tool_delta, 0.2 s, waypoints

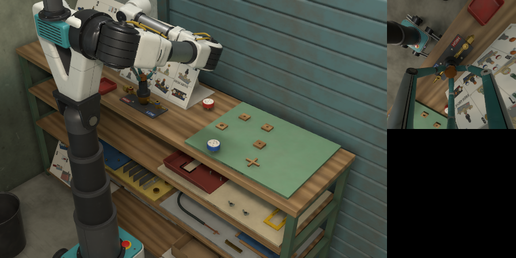R -201 984 1718, 0 100 0, 55 0 84, 28, tips 0 -23 199, 17 9 199, -17 9 198. Base. Camera 1971, 0 59 81, 100 -1 0

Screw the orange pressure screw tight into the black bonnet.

R499500500500500576485t500517495i480488492m517488494 B500500500
